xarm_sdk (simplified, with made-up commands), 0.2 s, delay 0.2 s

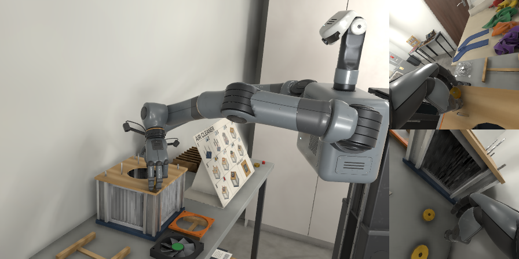R 671 -307 47, 8 -11 -99, 42 90 -7, 43, tips 17 17 124, 26 77 125, 6 77 124, -13 40 67. L 608 29 195, 0 0 -100, 28 -96 0, 34, tips 17 -22 124, 26 -72 124, 6 -72 125, -13 -40 66. Base. Camera 502 1084 697, -1 -96 -29, -100 0 6
right.set_servo_cartesian([671.1, -307.5, 46.5, -176.0, 7.0, 155.4])
right.set_gripper_position(384)
right.move_thumb(17.2, 17.2, 123.9)
right.move_index(26.3, 77.0, 124.6)
right.move_middle(5.6, 77.2, 124.3)
right.move_ring(-13.1, 40.5, 66.9)
left.set_servo_cartesian([607.7, 28.7, 195.3, 179.8, 0.1, 16.4])
left.set_gripper_position(300)
left.move_thumb(17.2, -21.6, 123.7)
left.move_index(25.8, -72.1, 124.3)
left.move_middle(5.6, -72.0, 124.6)
left.move_ring(-13.1, -39.9, 66.2)
base.move(0.0, 0.0, 0.0)

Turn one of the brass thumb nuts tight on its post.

right.set_servo_cartesian([670.7, -307.5, 46.7, -176.0, 7.0, 155.4])
right.set_gripper_position(387)
right.move_thumb(17.3, 16.9, 123.9)
right.move_index(26.5, 76.9, 125.1)
right.move_middle(5.6, 76.7, 124.5)
right.move_ring(-13.2, 40.6, 66.7)
left.set_servo_cartesian([607.6, 28.4, 195.3, 179.8, 0.1, 16.1])
left.set_gripper_position(254)
left.move_thumb(17.2, -26.6, 123.7)
left.move_index(25.8, -68.1, 124.3)
left.move_middle(5.6, -67.0, 124.5)
left.move_ring(-13.3, -39.9, 66.3)
base.move(0.1, 0.0, 0.0)
